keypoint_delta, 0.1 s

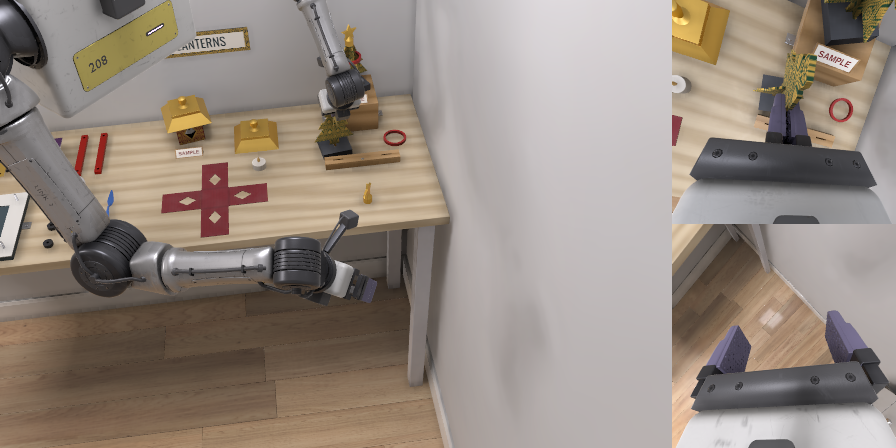R -31 966 798, 38 81 45, 86 -12 -50, 94. L -51 1107 1492, -17 78 61, 96 0 27, 3. Base. Camera 1263, -3 72 70, 100 4 0

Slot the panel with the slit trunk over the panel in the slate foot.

R500500500 L498506500499502497508502499 B500500500
